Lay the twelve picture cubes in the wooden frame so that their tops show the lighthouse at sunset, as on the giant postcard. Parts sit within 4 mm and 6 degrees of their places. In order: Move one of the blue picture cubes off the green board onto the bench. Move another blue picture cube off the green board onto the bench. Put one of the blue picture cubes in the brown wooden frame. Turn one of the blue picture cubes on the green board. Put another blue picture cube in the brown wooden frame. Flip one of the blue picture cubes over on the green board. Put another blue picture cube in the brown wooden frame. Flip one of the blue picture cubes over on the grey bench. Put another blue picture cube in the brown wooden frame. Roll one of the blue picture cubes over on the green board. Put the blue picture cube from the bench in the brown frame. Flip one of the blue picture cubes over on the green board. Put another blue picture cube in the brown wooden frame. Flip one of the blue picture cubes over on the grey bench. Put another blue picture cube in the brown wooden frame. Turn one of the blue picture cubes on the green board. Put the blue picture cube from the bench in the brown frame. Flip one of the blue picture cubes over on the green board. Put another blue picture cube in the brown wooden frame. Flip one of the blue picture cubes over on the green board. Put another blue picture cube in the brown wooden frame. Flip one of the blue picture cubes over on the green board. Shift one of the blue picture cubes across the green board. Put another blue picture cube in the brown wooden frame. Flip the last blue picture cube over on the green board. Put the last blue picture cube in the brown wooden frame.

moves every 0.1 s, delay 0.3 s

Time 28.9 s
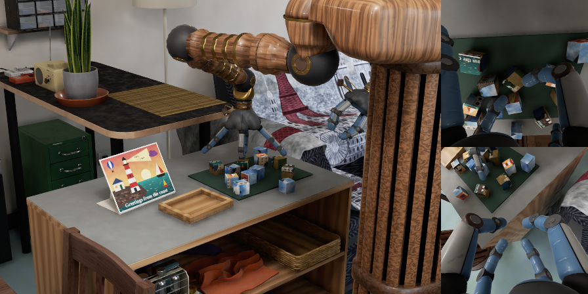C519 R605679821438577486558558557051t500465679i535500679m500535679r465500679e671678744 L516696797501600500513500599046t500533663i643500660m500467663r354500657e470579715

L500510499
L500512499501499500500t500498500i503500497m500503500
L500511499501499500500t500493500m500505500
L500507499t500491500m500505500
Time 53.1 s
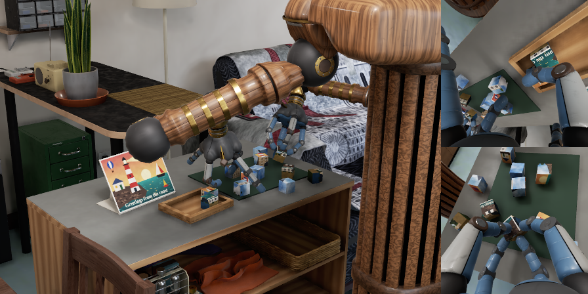C519 R551694811469575441488558580019t500479675i527500678m500518674r472500678e657640790 L500690728513595529440531427046t500533663i646500658m500467663r354500658e453619610

R502514499496510492500t500494502i497500498m500507502r503501498 L517495515508498489500
R501511499499504497500t500488503i505500500m500515504r495500500 L517495515507499488500
Rt500488504i508500501m500516505r493500501 L516495515507499488500
R502500500500500500500t500492502i509500501r493500501 L517496516506498488500
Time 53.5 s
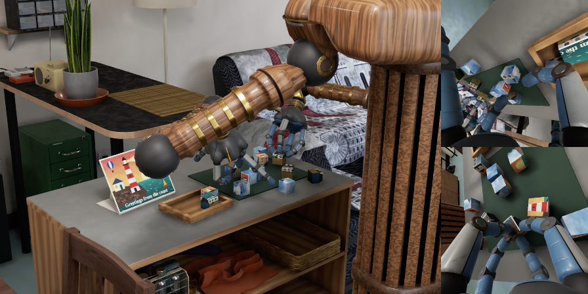C519 R552698811469574441532567567020t500478675i527500678m500518674r472500678e657641789 L507688735524587542448548429046t500533663i646500658m500467663r354500658e459627606

R502499500i505500501 L518497516503498489500
Rr498500500 L520497517501499489500
L521497519499500489500
R501496500m500501500 L521499520496499492500
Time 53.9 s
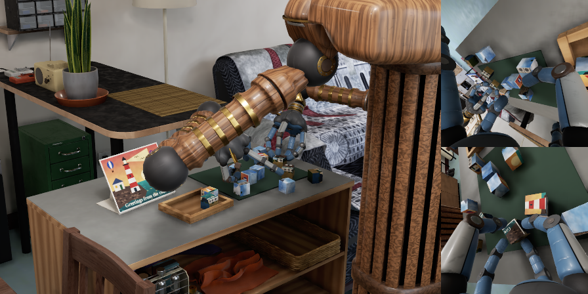C519 R552700811469574441535567566047t500466679i534500679m500533679r466500679e656642788 L514686742537579549459561433046t500533663i646500658m500467663r354500658e464635605

R501489499 L523502522491499497500
R505480498502499502500 L525503523487499501500e491503560
R512472498505497505500 L525504523485499504500e493501566
R519470496507495508500 L525505522485498505500
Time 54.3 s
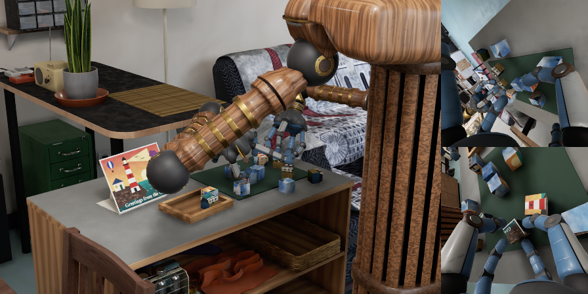C519 R551699811469574441535567566050t500465679i536500679m500535679r464500679e656642788 L524686751548574547470564429046t500533663i646500658m500467663r354500658e464641615

R528477493511492513500 L525505522486497507500
R535485491515490516500 L524505521486497509500
R538488490517489516500 L523505521487497510500
R540490490518488516500 L523505521489497511500
